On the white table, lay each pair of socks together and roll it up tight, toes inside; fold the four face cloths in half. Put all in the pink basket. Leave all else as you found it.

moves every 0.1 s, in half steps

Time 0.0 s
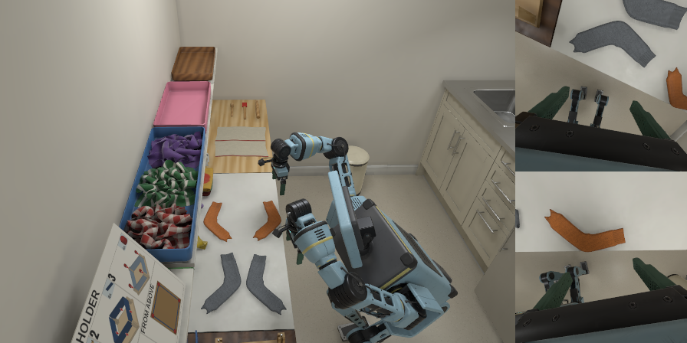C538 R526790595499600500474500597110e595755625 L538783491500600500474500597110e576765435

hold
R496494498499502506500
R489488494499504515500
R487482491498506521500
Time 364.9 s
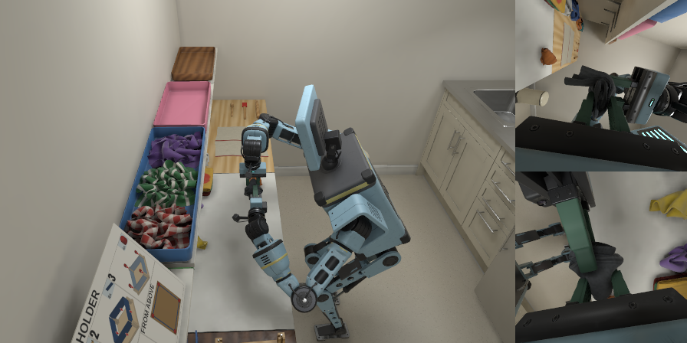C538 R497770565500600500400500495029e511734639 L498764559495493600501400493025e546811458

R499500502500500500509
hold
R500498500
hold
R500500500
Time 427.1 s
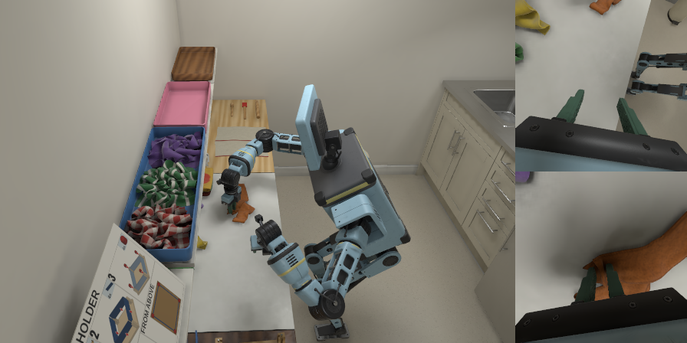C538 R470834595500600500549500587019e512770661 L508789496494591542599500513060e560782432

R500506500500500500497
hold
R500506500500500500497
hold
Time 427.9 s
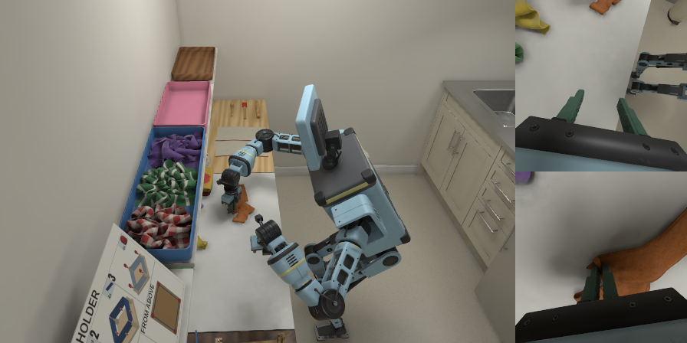C538 R470834595499600500549500587007e512770661 L508789496494591542599500513060e560782432

R502506501498500499497
hold
R501506498501500498500
hold
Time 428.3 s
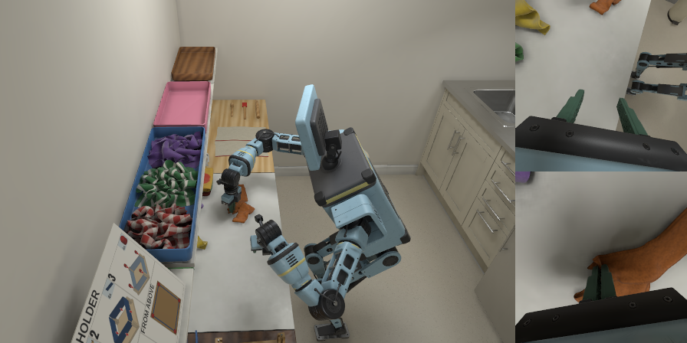C538 R470834595500600500549500587004e512770661 L508789496494591542599500513060e560782432

hold
R502506501500500500507
hold
hold
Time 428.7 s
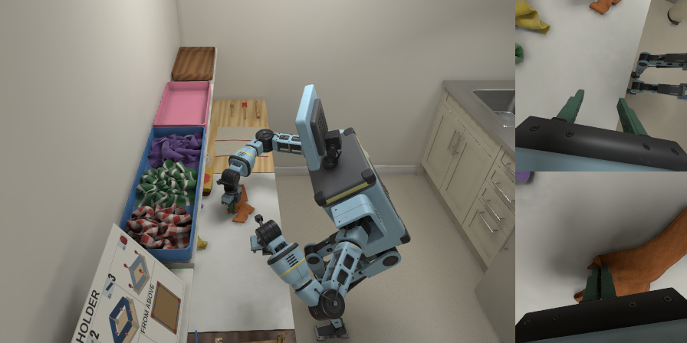C538 R470834595500600500549500587004e512770661 L508789496494591542599500513060e560782432

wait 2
R500498500
R503494499
R504486497
R504478497498500499500
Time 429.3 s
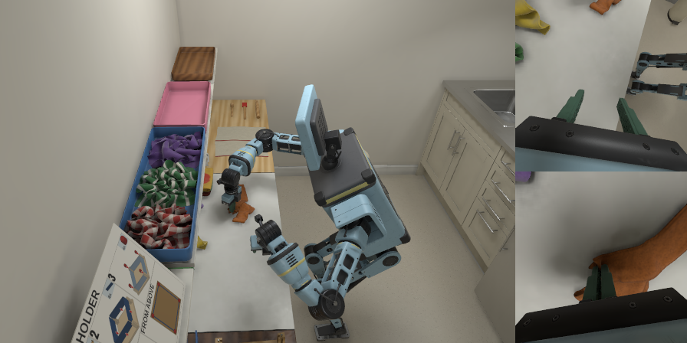C538 R471832595500600500549500587004e512769661 L508789496494591542599500513060e560782432

R504476497
R503478499
R505478498
R509480496
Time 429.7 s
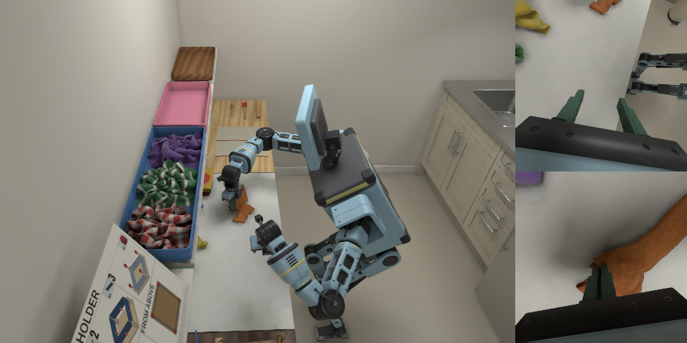C538 R472827595500600500549500587004e512767662 L508789496494591542599500513060e560782432

R513484493500498500500
R514488491500494500500
R516490491500494500500
R519494490500494500500
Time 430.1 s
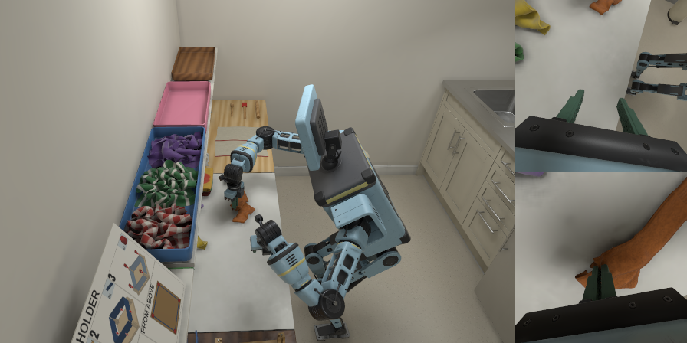C538 R475824593500600500546500589004e512766662 L508789496494591542599500513060e560782432

R519496490500494500500
R519500490501494498500
R519504490501494498500
R519508490498494499500
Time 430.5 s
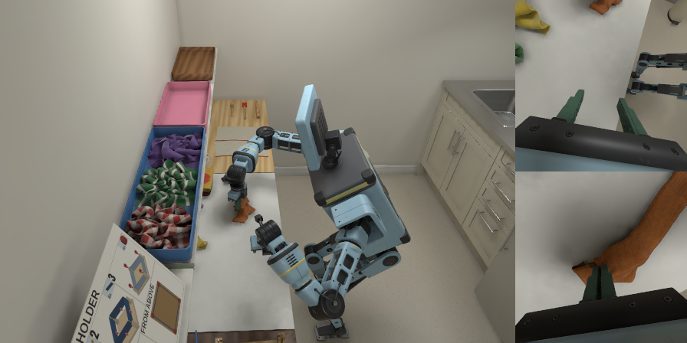C538 R479824591501600500542500591004e512766661 L508789496494591542599500513060e560782432

R517512493498494499500
R516514495500494500500
R514512496
R509508496500496500500e500496500
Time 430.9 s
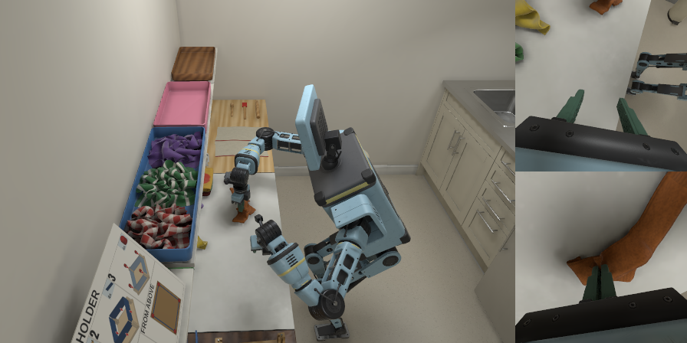C538 R482827590501600500539500592004e512767662 L508789496494591542599500513060e560782432

hold
hold
hold
hold
R500498496
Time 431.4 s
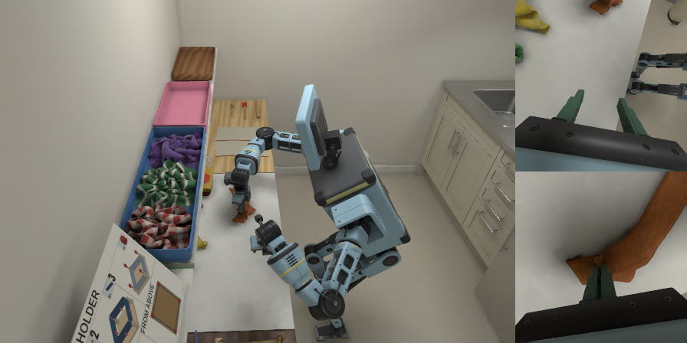C538 R483827589501600500537500593004e512767662 L508789496494591542599500513060e560782432

R498498492
R497498489
R496496486
R495496484501498503500
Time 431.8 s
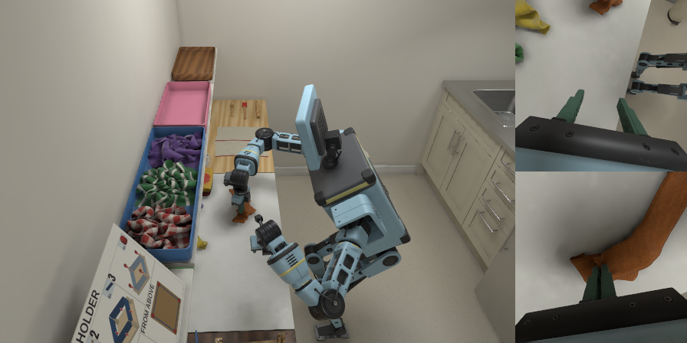C538 R482827587501600500537500593004e511767659 L508789496494591542599500513060e560782432

R494496486
R495498488
R496498491
hold
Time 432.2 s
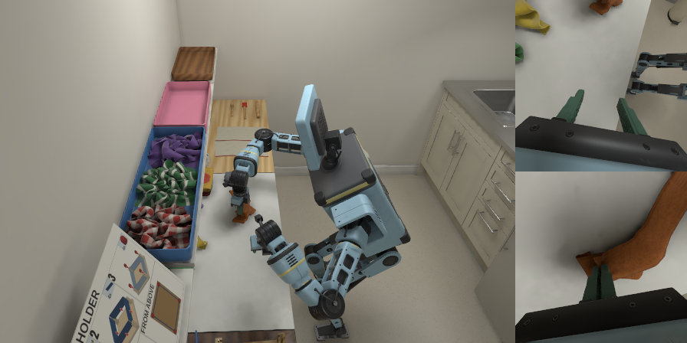C538 R481826584500600500537500593004e510766657 L508789496494591542599500513060e560782432

hold
R500500500
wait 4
R500500500500500500510
R500500500500500500508
hold
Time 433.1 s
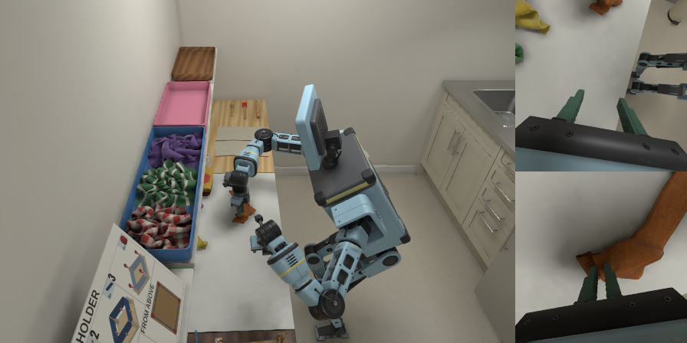C538 R481826584500600500537500593014e510766657 L508789496494591542599500513060e560782432

hold
R500500500500500500512
R500498500
R500496500500500500524
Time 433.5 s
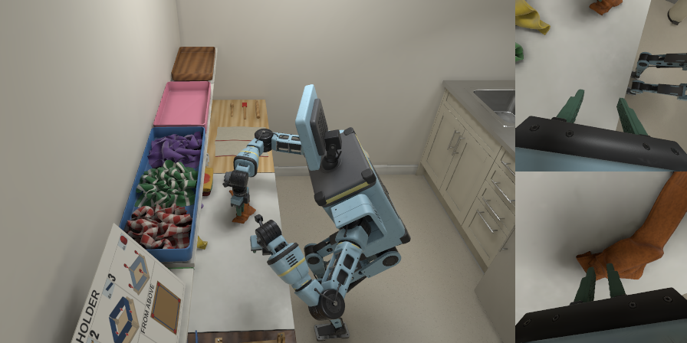C538 R481826584500600500537500593024e510766657 L508789496494591542599500513060e560782432

R500494500
R500492500500500500515
R500490500
R500492500
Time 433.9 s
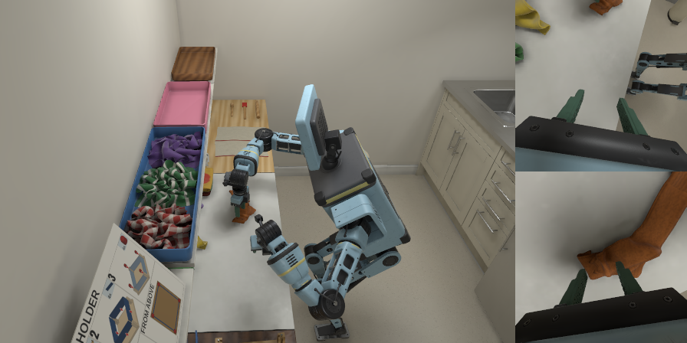C538 R481824584500600500537500593052e510766657 L508789496494591542599500513060e560782432

R500496500
hold
hold
R502502501
R506506501
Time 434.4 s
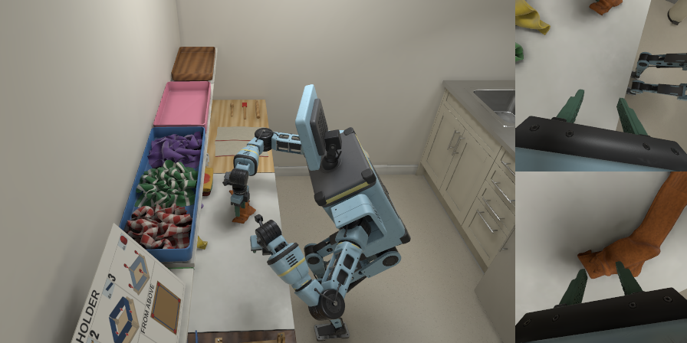C538 R481824584500600500537500593052e510765657 L508789496494591542599500513060e560782432

R509510500
R511512501
R509510500
R506506501498498499500
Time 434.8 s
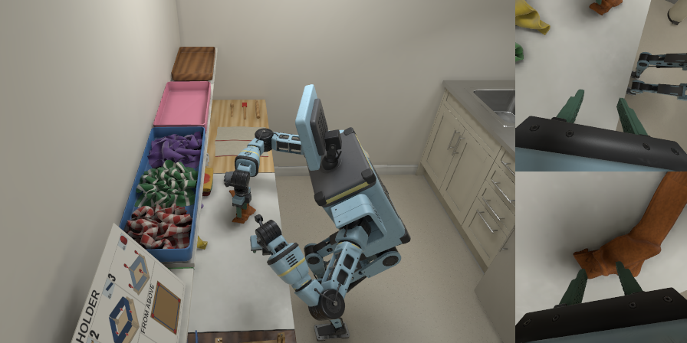C538 R483826585500600500537500593052e510767658 L508789496494591542599500513060e560782432

hold
R501502498500500500500
R501500498
R500500500
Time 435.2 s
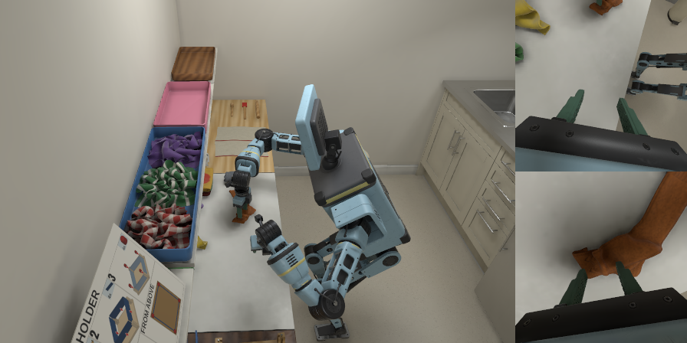C538 R484827584500600500536500593052e510767658 L508789496494591542599500513060e560782432

hold
R500504500
R500510500
R500512500
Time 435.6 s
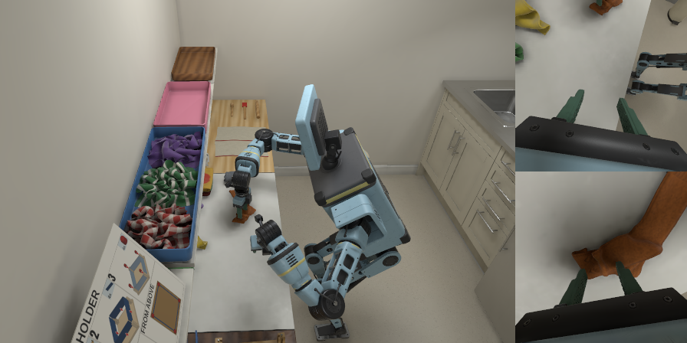C538 R484827584500600500536500593052e510767658 L508789496494591542599500513060e560782432

R500512500
R500512500
R500512500
R500512500
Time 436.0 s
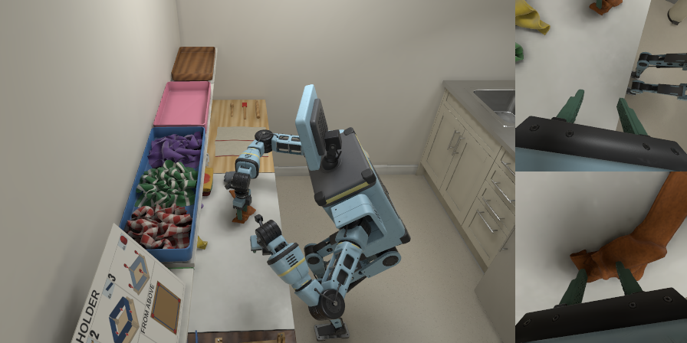C538 R484830585500600500536500593052e510769658 L508789496494591542599500513060e560782432

R500512500
R500510500
R500510500
R500512500
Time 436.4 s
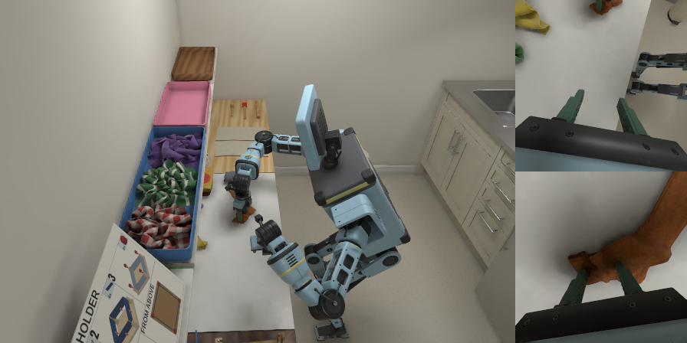C538 R484832585500600500536500593052e511770658 L508789496494591542599500513060e560782432

R500512500
hold
R500500500
hold
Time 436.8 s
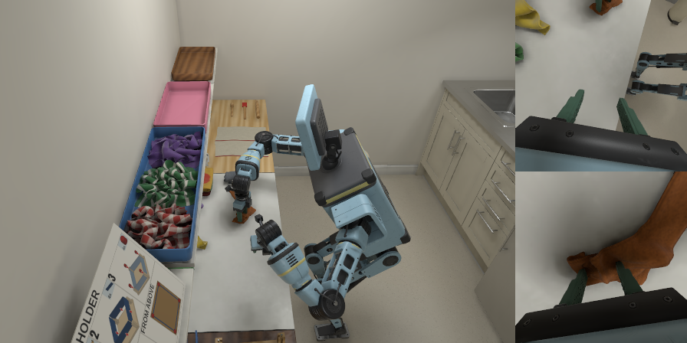C538 R484833584500600500536500593052e510771657 L508789496494591542599500513060e560782432

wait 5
R500504500
hold
R500504500
R500504500500500500497
R500506500
hold
hold
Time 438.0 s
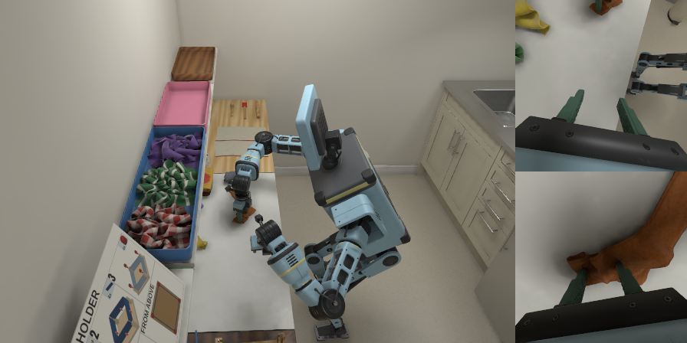C538 R484833584500600500536500593053e510771657 L508789496494591542599500513060e560782432

hold
hold
R500506500500500500497
hold
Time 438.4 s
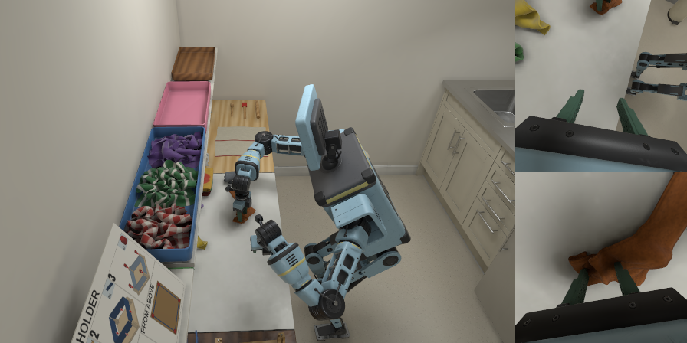C538 R484833585500600500536500593047e510771657 L508789496494591542599500513060e560782432

R500504500500500500497
hold
R500506500498500499497
hold
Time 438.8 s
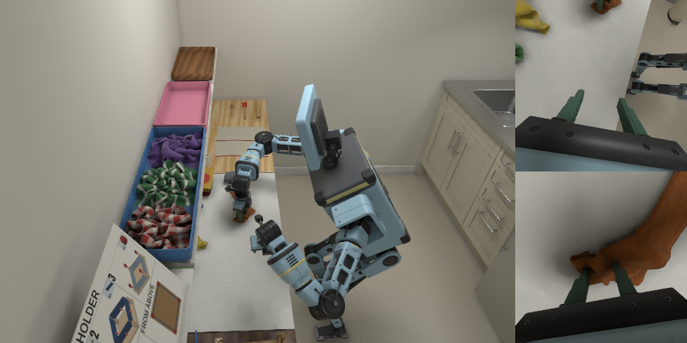C538 R484833585500600500536500593042e510771657 L508789496494591542599500513060e560782432

R500506500500500500497
hold
R500504500500500500497
hold
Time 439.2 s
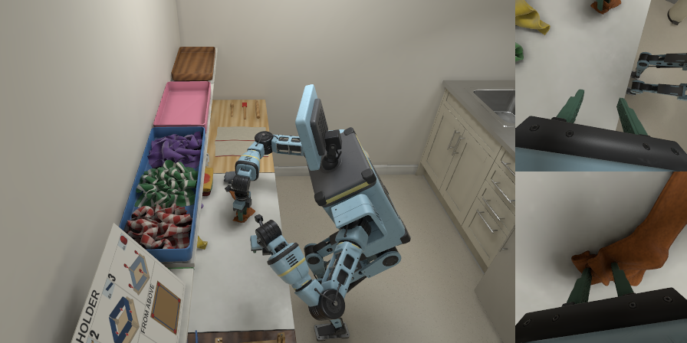C538 R484833585500600500536500593036e510771657 L508789496494591542599500513060e560782432

R500506500500500500497
hold
hold
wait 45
R500506500498500499497
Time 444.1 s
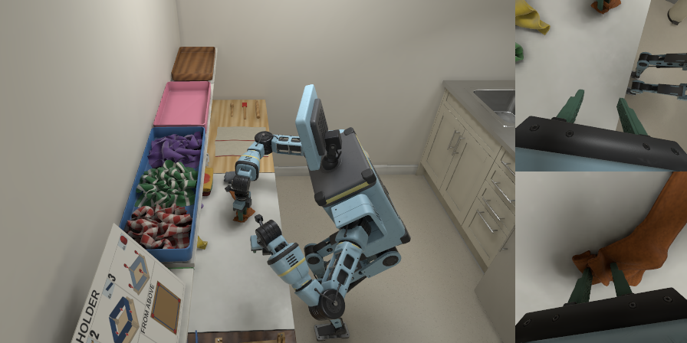C538 R484833585500600500536500593034e510771657 L508789496494591542599500513060e560782432

hold
R500506500500500500497
hold
R500506500500500500497
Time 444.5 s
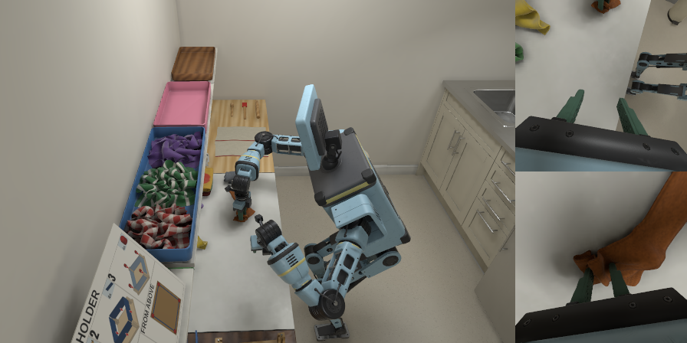C538 R484833585500600500536500593026e510771657 L508789496494591542599500513060e560782432

hold
R500506500500500500497
hold
R500504500500500500497
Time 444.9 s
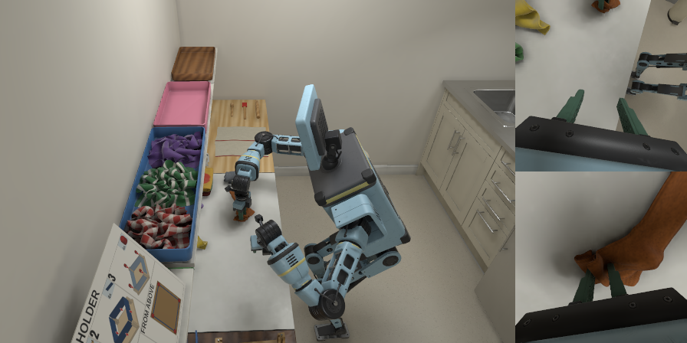C538 R484833585500600500536499593021e510771657 L508789496494591542599500513060e560782432

R500506500
R500506500498500499497
hold
R500506500500500500497
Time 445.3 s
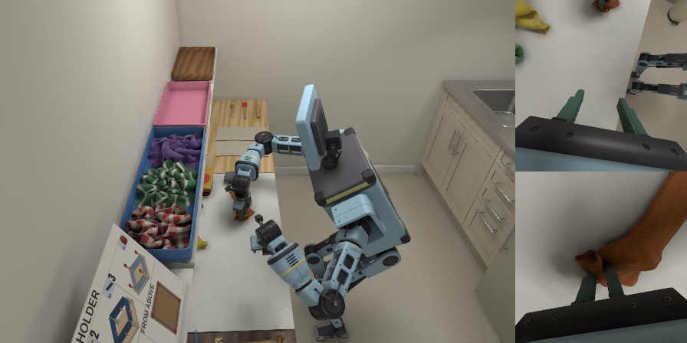C538 R484833585501600500536500593016e510771657 L508789496494591542599500513060e560782432

hold
R500506500500500500497
hold
R500504500500500500497
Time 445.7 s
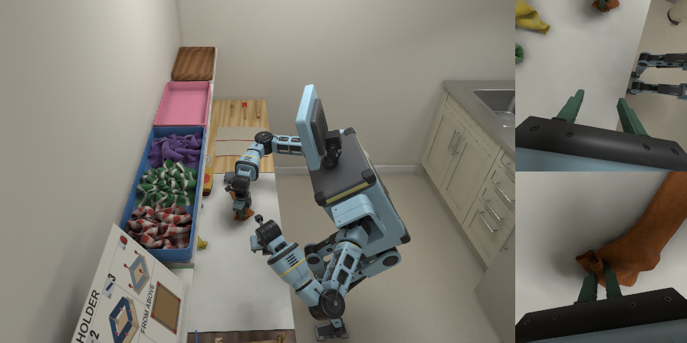C538 R484833585500600500536500593012e510771657 L508789496494591542599500513060e560782432

hold
R500506500500500500497
hold
R500506500500500500497
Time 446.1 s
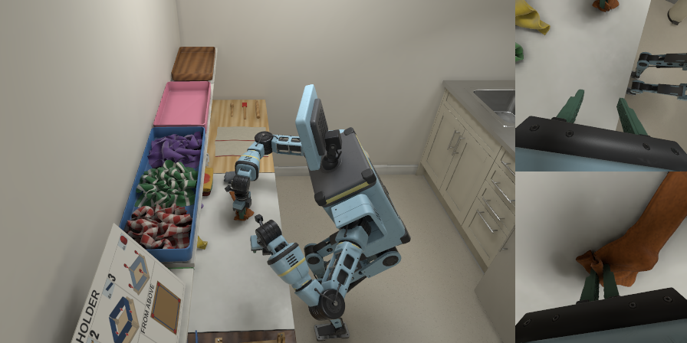C538 R484833585500600500536499593007e510771657 L508789496494591542599500513060e560782432

hold
hold
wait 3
R502494501 L499498502502494496500
R501482503497500501500 L499494506506488492500
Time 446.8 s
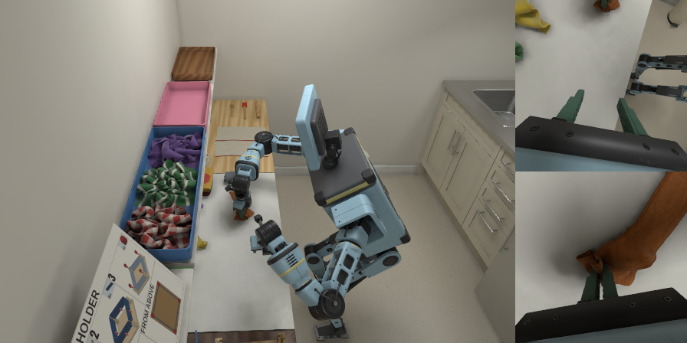C538 R484832585500600500536500593007e510771657 L508789497494590543599498516060e560782432

R500470504 L500492509509482487500
R500460504 L501490512511476483500
R501454507 L501488512512474482500
R502454510500498500500 L501488512512474482500
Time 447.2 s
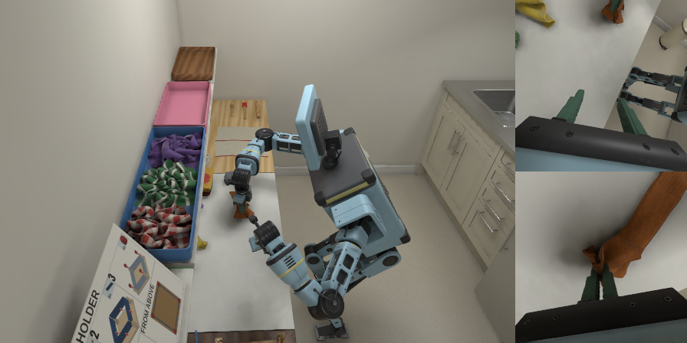C538 R484824586500600499536501593007e511767659 L508786499497587550593484532060e560782432

R501456512 L501490512511476483500
R501456512500498500500 L500490513513476484500
R501456512500496500500e505472512 L500488513514474483500
R502458513500496500500 L499488511512474482500
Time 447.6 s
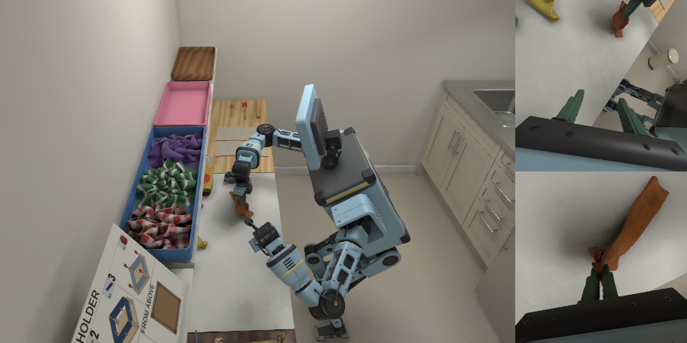C538 R484814589500600499534501594007e512762662 L508784502498582557583469547060e560782432

R501458514500496500500 L499488511512476482500
R501458514 L499490511512476482500
R500456513500496500500 L500490509510478481500
R500458513 L500490509510480478500
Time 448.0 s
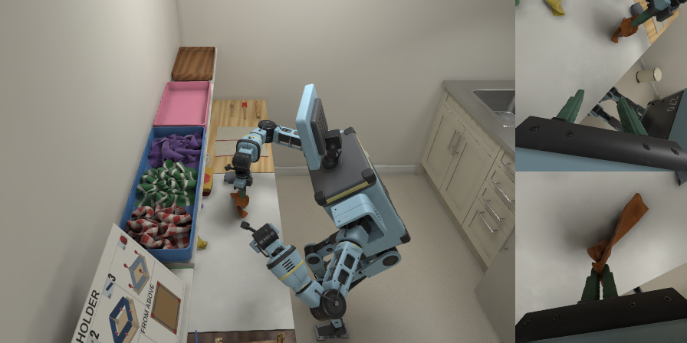C538 R484805592500600499532501595007e513758664 L507782504499577564568454557060e561781431

R500456513500496500500 L499488511511480476500
R501458512 L497488510511480474500
R502458510501494498500 L498490508512480477500
R502456508501492498500 L498490508512480477500
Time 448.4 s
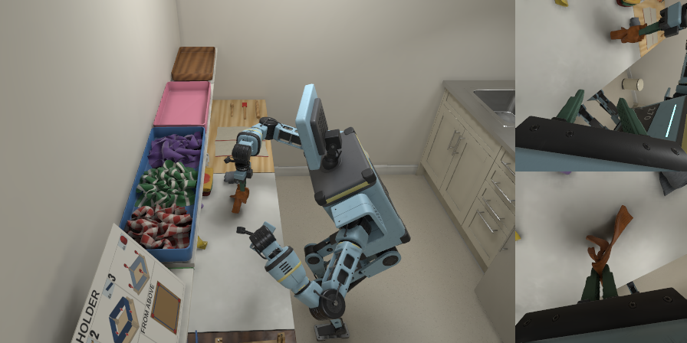C538 R485795594500600499528501596007e514754666 L507779506502571571549438561060e561782432

R504456505500488500500e504474502 L500488509511480476500
R504456502500484500500 L499490511511480476500
R504456502500484500500 L497490510511480476500
R504456500500484500500 L496490507511482476500
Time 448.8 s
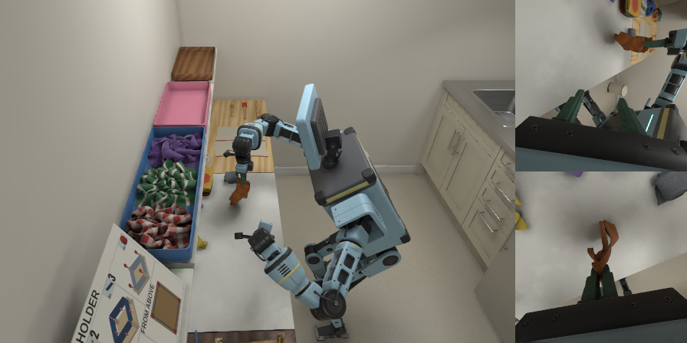C538 R485786595500600499518501598007e514749665 L507777508503564577527426561060e561781431

R504454500500482500500 L498488508511480476500
R504456500500482500500e506466497 L498488508511480476500
R504456500500484500500e509456496 L497488510512480477500
R503454499500484500500e509462496 L495488509512480477500
